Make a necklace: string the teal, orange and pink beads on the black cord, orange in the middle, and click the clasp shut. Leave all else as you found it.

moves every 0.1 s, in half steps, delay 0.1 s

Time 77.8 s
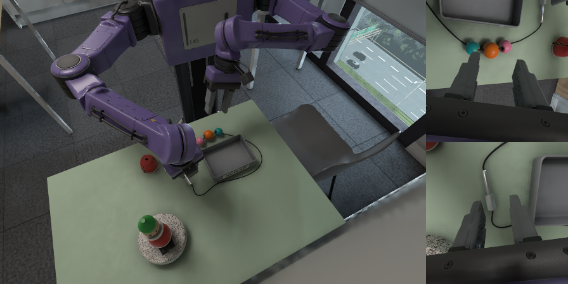C558 R477648324500598519580488558034e409596363 L497634364480590462412467467045e584603415

R487450531
R492468521
hold
hold
hold
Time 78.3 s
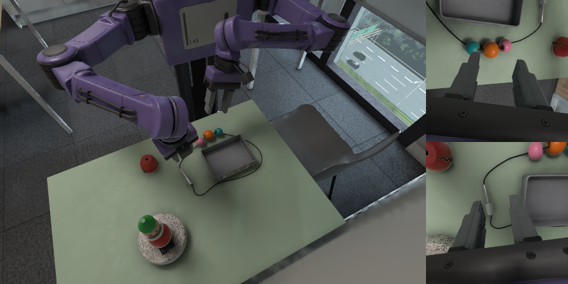C558 R474638330500598519580488558034e404592365 L497634364480590462412467467045e584603415

hold
hold
hold
hold
hold
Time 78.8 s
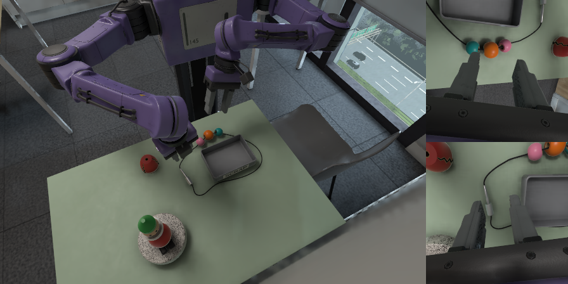C558 R474638330500598520581488558034e404592365 L497634364480590462412467467045e584603415

hold
hold
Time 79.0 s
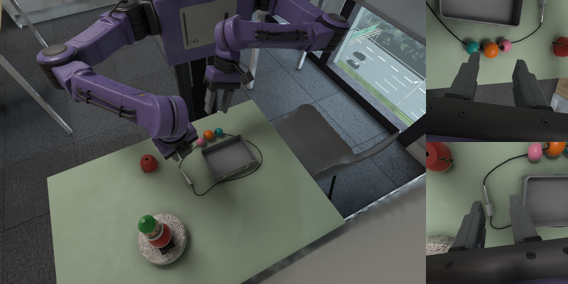C558 R474638330500598520581488558034e404592365 L497634364480590462412467467045e584603415

hold
R500500500
done
